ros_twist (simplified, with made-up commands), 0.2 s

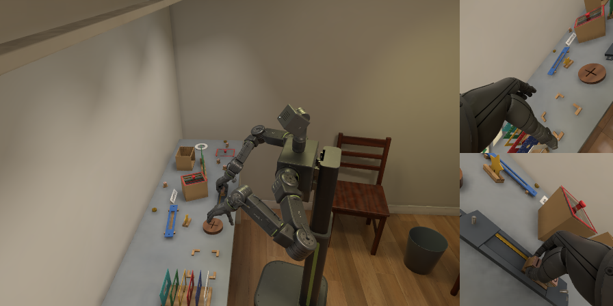R 485 -49 899, -7 -2 -100, 97 24 -7, 10, tips 12 23 105, 13 53 105, 5 37 62, -8 34 54, -17 33 49. L 302 422 1128, 0 0 -100, -100 0 0, 81, tips 13 10 103, 18 -89 104, 3 -90 105, -11 -90 102, -24 -88 86. Base. Camera -102 1385 2079, 30 -81 -50, -94 -34 -2

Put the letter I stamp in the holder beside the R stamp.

right_twist: {linear: {x: 0.000, y: -0.003, z: -0.014}, angular: {x: 0.00, y: 0.00, z: 0.00}}
right_gripper: {position: 0.006}
right_thumb: {thumb_x: 0.000, thumb_y: 0.000, thumb_z: 0.000}
right_index: {index_x: 0.000, index_y: 0.000, index_z: 0.000}
right_middle: {middle_x: 0.000, middle_y: 0.000, middle_z: 0.000}
right_ring: {ring_x: 0.000, ring_y: 0.000, ring_z: 0.000}
right_little: {little_x: 0.000, little_y: 0.000, little_z: 0.000}
left_twist: {linear: {x: 0.000, y: 0.000, z: 0.000}, angular: {x: 0.00, y: 0.00, z: 0.00}}
left_gripper: {position: 0.081}
left_thumb: {thumb_x: 0.000, thumb_y: 0.000, thumb_z: 0.000}
left_index: {index_x: 0.000, index_y: 0.000, index_z: 0.000}
left_middle: {middle_x: 0.000, middle_y: 0.000, middle_z: 0.000}
left_ring: {ring_x: 0.000, ring_y: 0.000, ring_z: 0.000}
left_little: {little_x: 0.000, little_y: 0.000, little_z: 0.000}
cmd_vel: {linear: {x: 0.000, y: 0.000}, angular: {z: 0.00}}
